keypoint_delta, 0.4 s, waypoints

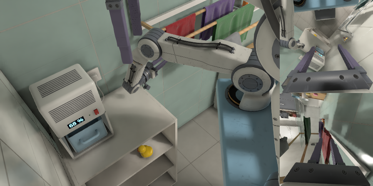R 42 673 901, 69 0 72, -72 0 69, 26. L -40 210 344, 0 100 0, -19 0 -98, 80. Camera 1737, -9 71 70, 99 12 0

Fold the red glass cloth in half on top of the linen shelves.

R525501533501501499501501499 L500500500
